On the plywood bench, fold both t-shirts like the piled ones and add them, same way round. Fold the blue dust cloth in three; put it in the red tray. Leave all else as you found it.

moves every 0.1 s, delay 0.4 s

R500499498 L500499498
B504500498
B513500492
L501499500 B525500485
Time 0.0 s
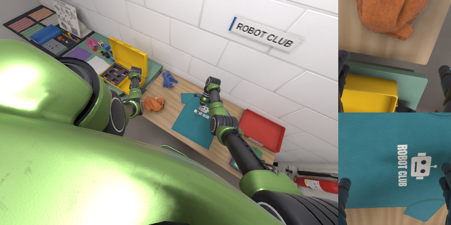C567 R572711349500600500547500588126t500425646i512574647m488574647e569628283 L438721384500600500452500412126t500575645i512426647m488426647e457643316 E527567

B535499479
B542499475
B542499475
B537499478
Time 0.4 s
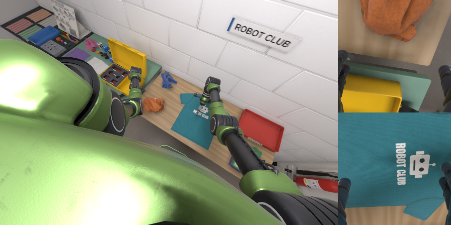C567 R573711351500600500547500588126t500425646i512574647m488574647e571628286 L439721386500600500453500412126t500575645i512426647m488426647e458643319 E527567

B527499483
B515500490
hold
hold
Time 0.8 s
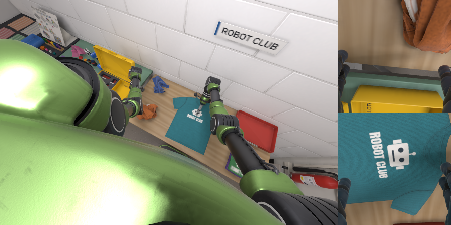C567 R572712349500600499547501588126t500425646i512574647m488574647e567628281 L438722384500600499452499412126t500575645i512426647m488426647e454643313 E527567

hold
hold
hold
hold
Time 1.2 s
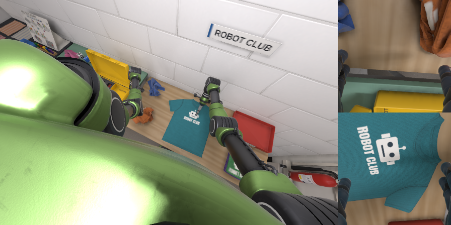C567 R571711349500600500547500588126t500425646i512574647m488574647e568629282 L438721384500600500453500412126t500575645i512426647m488426647e456643316 E527567

hold
hold
hold
hold
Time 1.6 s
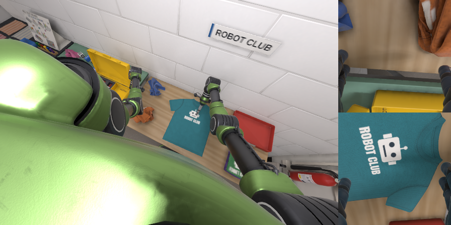C567 R572712349500600499547500588126t500425646i512574647m488574647e569628284 L439721385500600500452500412126t500575645i512426647m488426647e457643317 E527567

hold
hold
Rt500501500i500499500m500499500 Lt500499500i500501500m500501500
R502500500503497499500t500509500i500491500m500491500 L505497499502504499500t500491500i500509500m500509500
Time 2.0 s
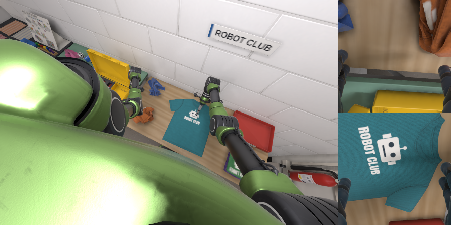C567 R572711349500600500547500588126t500425646i512574647m488574647e569629283 L438721384500600500453500412126t500575645i512426647m488426647e457643317 E527567

R503500500506493497500t500512500i500488500m500488500 L510494499503508499500t500488500i500512500m500512500
R504500500509488495500t500511500i500489500m500489500 L517491499505513498500t500489500i500511500m500511500
R506499499511485493500t500510499i500490499m500490499 L523488499507517498500t500489500i500511500m500511500
R507497500512483492500t500511500i500489500m500489500 L527487500508520498500t500489500i500511500m500511500
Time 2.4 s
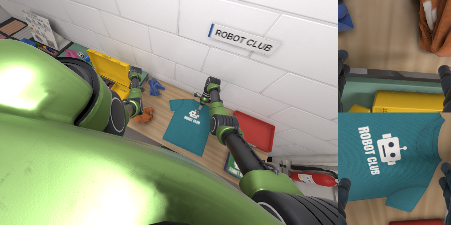C567 R572712349500600500547500588126t500428646i512571647m488571647e569629283 L439721384500600500452500412126t500572646i512429647m488429647e457643316 E527567

R508497500511481491500t500511500i500489500m500489500 L529487500508522498500t500489500i500511500m500511500
R509497501508480492500t500512500i500488500m500488500 L530487501507523499500t500489500i500511500m500511500
R510498502505479492500t500511500i500489500m500489500 L531487501506523500500t500489500i500511500m500511500
R510498501502478493500t500511500i500489500m500489500 L531488500504523501500t500489500i500511500m500511500
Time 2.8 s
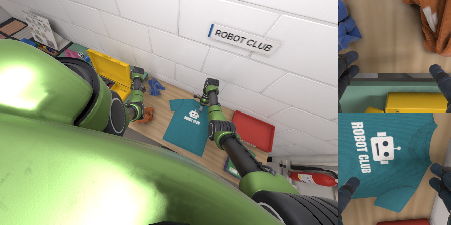C567 R574712350506599512533487594096t500443646i512556647m488556647e566635276 L445718385503600507438507422096t500557646i512444647m488444647e460647309 E527567

R510497501500477494500t500511500i500488500m500488500 L531488500504523502500t500489500i500511500m500511500
R510497500498477495500t500512500i500488500m500488500 L531489499503523502500t500489500i500512500m500512500
R511496500497477495500t500508500i500493500m500493500 L531488499503523502500t500489500i500512500m500512500
R511496499497477494500t500509498i500493499m500493499 L531489498503523503500t500491498i500507499m500507499
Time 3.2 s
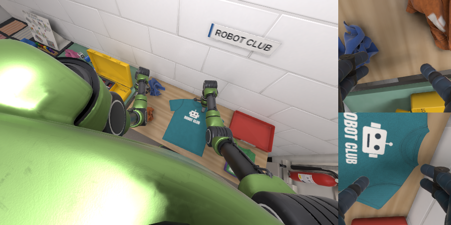C567 R576711352511597520512478597072t500455646i512544647m488544647e565638272 L454714386506599512422512439073t500546646i512456647m488456647e462649304 E527567

R511495499498477494500t500503500i500497500m500497500 L531489498503523503500t500497500i500503500m500503500
R511495498498477494500t500509498i500493499m500493499 L531490498503523503500t500491498i500507499m500507499
R511494498498477495500t500518495i500485497m500485497 L530490497503522502500t500483495i500514497m500514497
R511494498497477495500t500504499i500497499m500497499 L530491497502522503500t500496499i500504499m500504499
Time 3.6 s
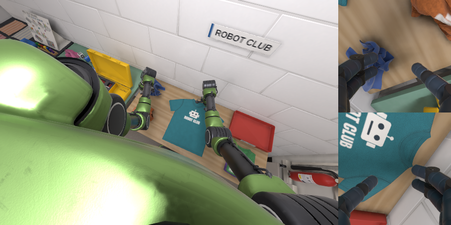C567 R580710352511597521484481597048t500467646i512532647m488532647e564638272 L464711386507599513408512462046t500532646i512469647m488469647e465651299 E527567

R511494498497477494500t500494502i500503501m500503501 L530490498502522503500t500507502i500496501m500496501
R511494498497477494500i500507502m500507502 L530491498502522503500
R511494498498476494500 L529491498502522503500t500506502
R511494498498476495500 L529491498502522503500
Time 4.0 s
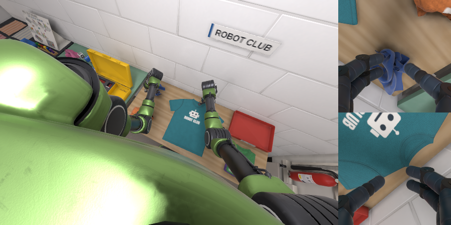C567 R584708352511597521455486588022t500482642i512521645m488521645e563640270 L475707385507599515401509491022t500519642i512480645m488480645e468652294 E527567

R511493499498477495500t500499500 L530490498502522503500
R511493499498477495500 L530490499503522503500
R511493499498477494500 L530491499502522503500
R510493500497477494500 L530491499502523503500
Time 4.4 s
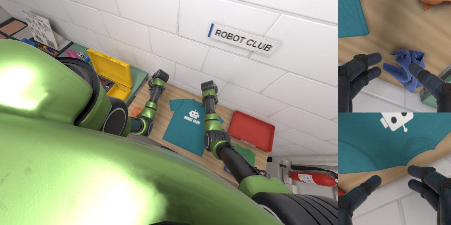C567 R587707352511597521435491576038t500472645i512527647m488527647e563641268 L484705385507599515401506513039t500529646i512473647m488473647e469653292 E527567

R510493500497477495500 L530491499501523503500
R510493500497477495500 L530491499501523503500
R510492500497476496500 L529491500501522503500
R510491501496476496500 L530490500501522504500
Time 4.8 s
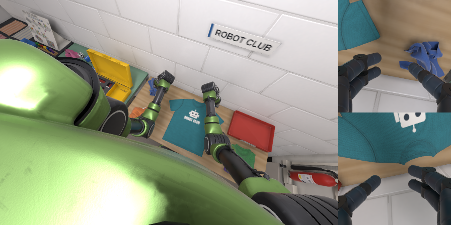C567 R591705352511597521415498553039t500471645i512527647m488527647e563644263 L495702385508599515409501540039t500529646i512473647m488473647e471653290 E527567

R510491501496476496500 L530490499501523504500
R510491501496477496500 L530490500500523504500
R510491501496477497500 L530491500500523503500
R510490500495477497500 L529491500500522503500
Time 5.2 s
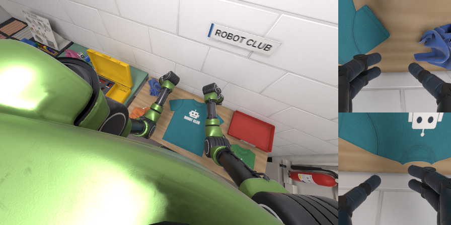C567 R594702352510598519404504528039t500471645i512527647m488527647e563645260 L504699385507599514422497563039t500529646i512473647m488473647e473653290 E527567

R510490501495477498500 L529491499499522503500
R509490501495477498500 L529491500499522504500
R509489501495477498500 L529491500499523504500
R509489501495476499500 L529491501499523503500
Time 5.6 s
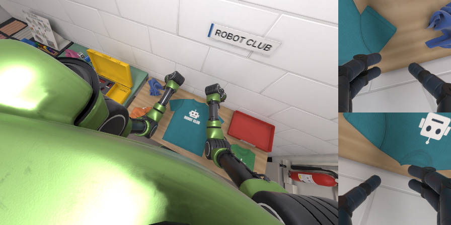C567 R597700353509598517400508505039t500471645i512527647m488527647e564646258 L513697385506599512439494579039t500529646i512473647m488473647e474652291 E527567

R509488502495476499500 L529491500498523503500
R509489502495476500500 L529491500498522503500
R510488502495477500500 L528491501497522503500
R509488502495477500500 L528492501497522503500
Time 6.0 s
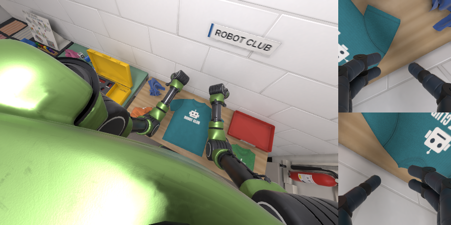C567 R600696353506599512404509475039t500471645i512527647m488527647e565647257 L524694385504599509464493593039t500529646i512473647m488473647e478651293 E527567

R509488502495477501500 L529492501497523502500
R509488502495477501500 L528492500497522502500
R509488502495477502500 L528491501497522502500
R507489502496481502500 L523493500497518502500
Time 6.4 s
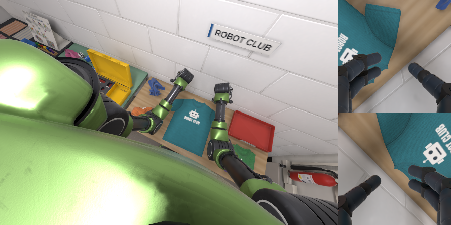C567 R603693354504600508412507452039t500471645i512527647m488527647e567647257 L532691385503600506486495599039t500529646i512473647m488473647e481650296 E527567

R505491501497485501500 L518494500498514501500
R503494500498491501500 L510497499498509500500
hold
hold
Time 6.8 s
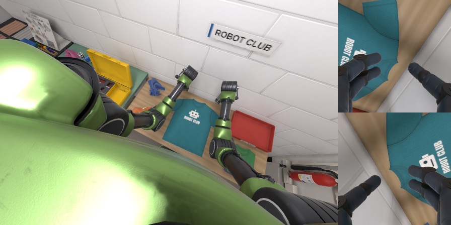C567 R606689355501600502430502429039t500471645i512527647m488527647e570645259 L542689385500600502514498599039t500529646i512473647m488473647e486647300 E527567

hold
hold
hold
L500499499
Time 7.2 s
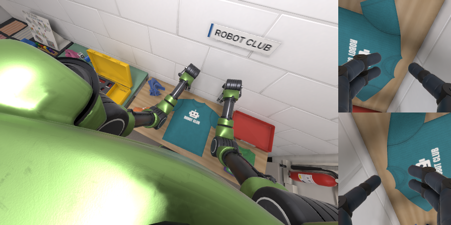C567 R607688355500600500436500423039t500471645i512527647m488527647e571645259 L545688385500600500521500598039t500529646i512473647m488473647e487646302 E527567

hold
R499499498 L500498498
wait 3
L499499499
hold
L499500499
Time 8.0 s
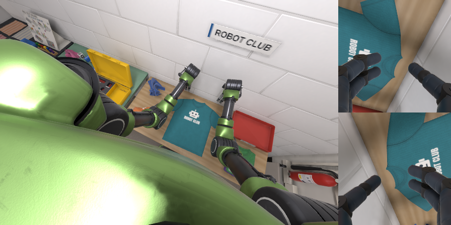C567 R607688355500600500436500424039t500471645i512527647m488527647e571645259 L545688385500600500521500598039t500529646i512473647m488473647e487646302 E527567

R499502499e501502502 L499503499e501502501
R499508499e501508502 L499508499e501508501
R499515499e501515502 L500515499e501515502
R500523499e501522501 L500522499e501521502
R500529499e501525501 L500529499e501525501
R500532499e500527501 L500532499e501527501
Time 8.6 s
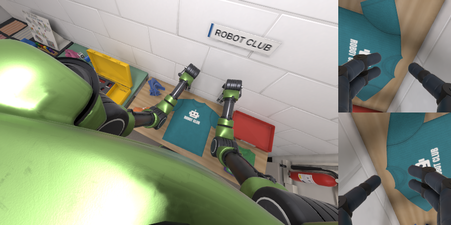C567 R607688355500600500436500424039t500471645i512527647m488527647e571645259 L545688385500600500521500598039t500529646i512473647m488473647e487646302 E527567

R500530499e500527501 L499530499e501527501
R499528499e500527501 L499528499e501527501
R499526499e500527501 L499526499e501527501
R499526499e500527501 L499527499e501527501
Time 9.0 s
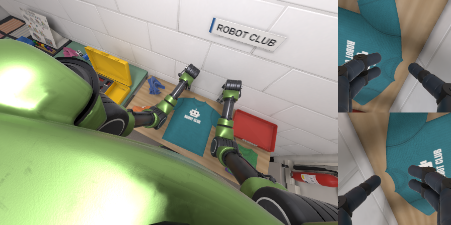C567 R607689355500600500436500424039t500471645i512527647m488527647e571644259 L545689385500600500521500598039t500529646i512473647m488473647e487645302 E527567

R500527499e501527501 L500527499e501527501
R500527499e501527502 L500527499e501527501
R500528499e501527501 L500528499e501527501
R500527499e501527501 L500527499e501527501
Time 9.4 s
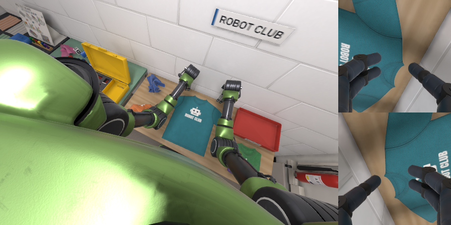C567 R607690355500600500436500424039t500471645i512527647m488527647e571644259 L545689385500600500521500598039t500529646i512473647m488473647e487645301 E527567

R500527499e500527501 L499527499e501527501
R499526499e500527501 L499526499e501527501
R499526499e500527501 L499526499e501527501
R499526499e500527502 L500526499e501527501
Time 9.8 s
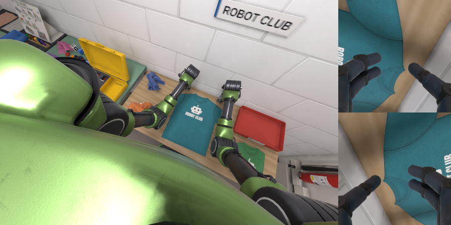C567 R607690355500600500436500424039t500471645i512527647m488527647e571644259 L545690385500600500521500598039t500529646i512473647m488473647e487645301 E527567

R500523499e501527502 L500523499e502527502
R500518499e501524502 L500518499e502524502
hold
hold
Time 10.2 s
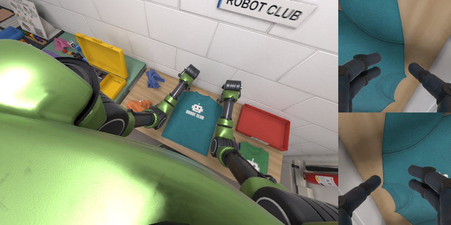C567 R607690355500600500436500424039t500471645i512527647m488527647e571644259 L545690385500600500521500598039t500529646i512473647m488473647e487645302 E527567

hold
hold
hold
E494500
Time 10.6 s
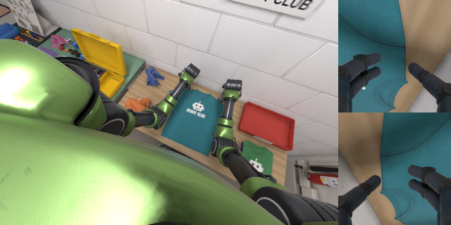C567 R607688355500600500436500424039t500471645i512527647m488527647e571645259 L545688385500600500521500598039t500529646i512473647m488473647e487646302 E527567

E474499
E443498
E416497
E405496
E417496
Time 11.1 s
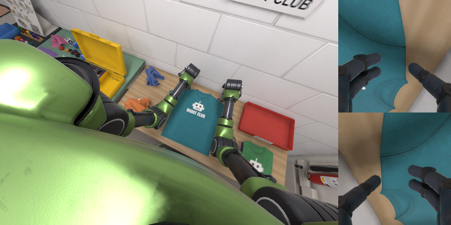C567 R606688355500600500436500423039t500471645i512527647m488527647e571645260 L544688385500600500521500598039t500529646i512473647m488473647e487646302 E527567

E447498
hold
hold
hold
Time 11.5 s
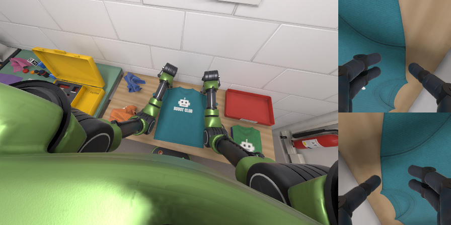C567 R568688379500600500460500408039t500471645i512527647m488527647e561645277 L500688390500600500493500600039t500529646i512473647m488473647e469647294 E511566

hold
hold
hold
R501505498 L499505498
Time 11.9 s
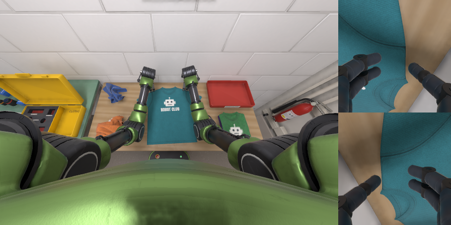C566 R541688388500600500477500403039t500471645i512527647m488527647e553645286 L472688387500600500475500597039t500529646i512473647m488473647e459647286 E500566

R502512498500501500500 L499512497500499500500
R504521497 L498521495
R505526497500502500500 L497526494
R506530496 L497530493501499500500
R506530496501502500500 L497530493501498500500
R506526496 L497526493
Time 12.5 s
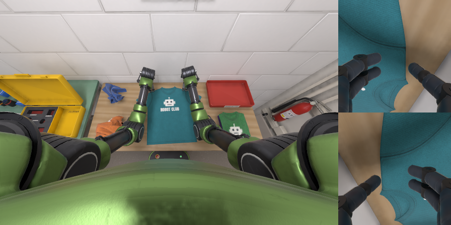C566 R541690388500600500477500403039t500471645i512527647m488527647e553645286 L472690386500600500474500597039t500529646i512473647m488473647e458647286 E500566

R504519497 L498519495
R503511498500501500500 L499511497
R501505499
hold
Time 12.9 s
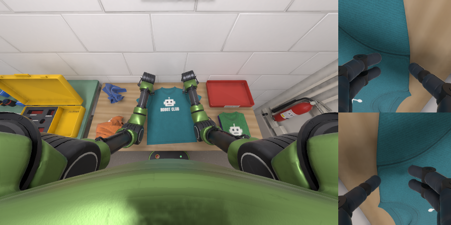C566 R542699387500600499475499403039t500471645i512527647m488527647e553646285 L471699385500600500473500596039t500529646i512473647m488473647e458648283 E500566

L500500499
hold
hold
R500500499 L500500499
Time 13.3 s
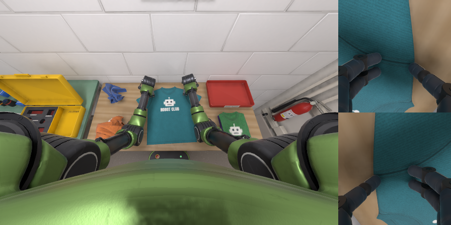C566 R544704386500600500474500403039t500471645i512527647m488527647e554647284 L470704384500600500472500596039t500529646i512473647m488473647e457649282 E500566

R500501499 L500501499
R500503499 L500502499
R500503499 L500502499
R500503499 L500502499
R500503499 L500503499
R500503499 L500503499
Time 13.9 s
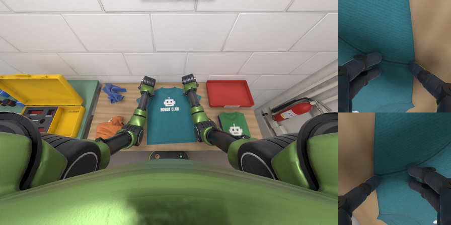C566 R543705387500600500474500403039t500471645i512527647m488527647e554647284 L470704384500600500472500596039t500529646i512473647m488473647e457649282 E500566

R500503499 L500504499
R500503499 L500503499
L500503499
R500501499 L500503499
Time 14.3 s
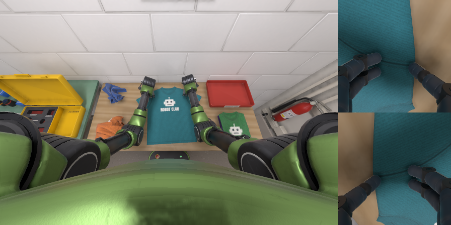C566 R543706387500600500474500403039t500471645i512527647m488527647e554647284 L470705384500600500472500596039t500529646i512473647m488473647e457649282 E500566

L500503499
R500502499i500501500m500501500 Li500499500m500499500
hold
hold
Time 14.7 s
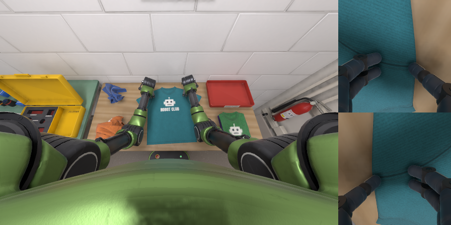C566 R543707387500600500474500403039t500471645i512528647m488528647e554646284 L470707384500600500472500596039t500529646i512473647m488473647e457649282 E500566

R500501499t500504500i500496500m500496500 Lt500495499i500503500m500503500
Rt500505500 Li500504500m500504500
R500502499i500495500m500495500 Lt500495500
Rt500505500i500495500m500495500 Lt500496500i500504500m500504500
Rt500505500 Lt500496500i500504500m500504500
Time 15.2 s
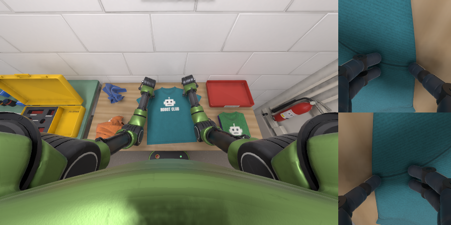C566 R543707387500600500474500403039t500471645i512528646m488528646e554646285 L470707384500600500472500596039t500529646i512472646m488472646e457648283 E500566

Rt500505500i500496500m500496500 Lt500495500m500504500
Rt500505500i500496500m500496500 Li500504500m500504500
Rt500505500i500496500m500496500 Lt500496501i500504501m500504501
Rt500505500i500496500m500496500 Lt500496501
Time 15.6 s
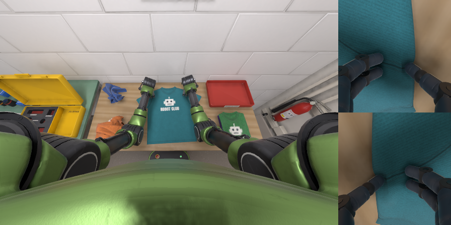C566 R543707387500600500474500403029t500477645i512523646m488523646e554646285 L470707384500600500472500596030t500523645i512476646m488476646e457648283 E500566

Rt500505500i500496500m500496500 Lt500495500i500504500m500504500
R500503499t500505500i500496500m500496500 L499502499t500494500i500505500m500505500
Rt500505500i500496500m500496500 Lt500494500i500505500m500505500
Rt500504500i500496500m500496500 Lt500494500i500505500m500505500
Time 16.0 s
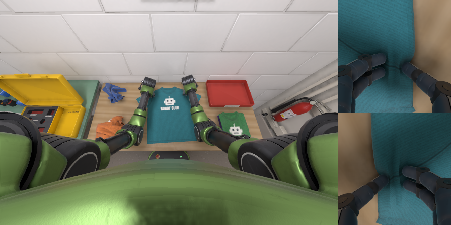C566 R543707387500600500474500403019t500483645i512519646m488519646e554646285 L470707384500600500472500596022t500518646i512479646m488479646e457648283 E500566

R501502499t500504500i500496500m500496500 Lt500494500i500505500m500505500
Rt500504500i500496500m500496500 Lt500494500i500505500m500505500
Rt500504500i500496500m500496500 Lt500494500i500505500m500505500
Rt500505500i500496500m500496500 L500503499t500494500i500505500m500505500
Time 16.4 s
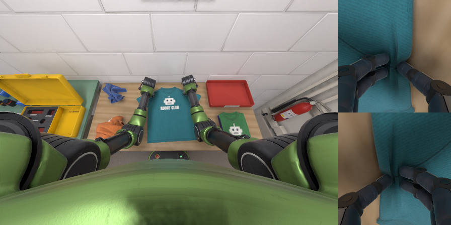C566 R543707387500600500474500403008t500489645i512515646m488515646e554646285 L470707384500600500472500596009t500511646i512485646m488484647e457648283 E500566

Rt500505500i500496500m500496500 Li500505500m500506500
R500503498t500503500i500495500m500495500 L500503498t500499499i500506500
Rt500500499i500494500m500494500 L500503498i500507499m500503499
R500503498i500493499m500494499 Lt500489495i500507497m500507497
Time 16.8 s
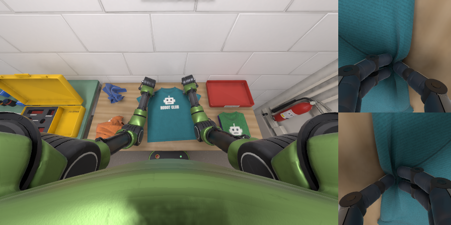C566 R543707387499600500474500403002t500493646i512512647m488512647e554646285 L470707384500600501472500596001t500506647i512488647m488488647e457648283 E500566

Rt500503499i500498499m500498499 L499502500t500477488i500515493m500516493
Rt500515493i500490495m500490495 L499502500t500467479i500523487m500524487
Rt500526486i500482491m500482491 Lt500467477i500525486m500526486
R501502499t500533478i500475486m500475486 L500502499
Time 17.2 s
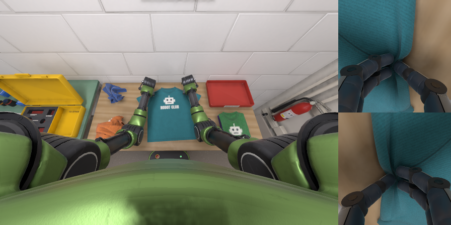C566 R543707387500600500474500403001t500492646i512510648m488510648e554646285 L470707384500600500472500596000t500507647i512490648m488490647e457649283 E500566

hold
hold
R501502499t500530479
R501503499
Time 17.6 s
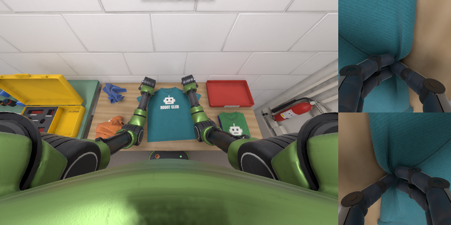C566 R543707387500600500474500403000t500494645i512509646m488508646e554646285 L470707384500600500472500596000t500504646i512490647m488491647e457648282 E500566

L499503499
hold
hold
L500502499
hold
L500503499
hold
hold
L499502499
hold
hold
R500503498
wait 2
R501497498500500499500 L500497498
R501490496 L500490497
R501481494 L500481496
R501472492 L500472494500500501500
R501467490 L500468492
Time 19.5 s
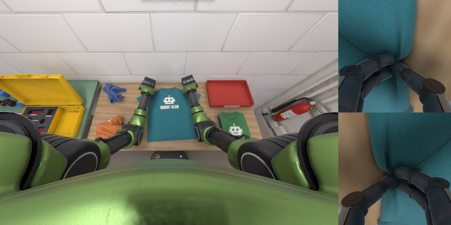C566 R543707387500600500474500403000t500495645i512508646m488508646e553646285 L470707384500600500472500596000t500504646i512490647m488491647e457648283 E500566

R501465488501501500500 L500467490500501501500
R501467486502501500500 L499467489501501500500
R502468484 L499468489502501500500
R502469483502501500500 L499468487502501500500
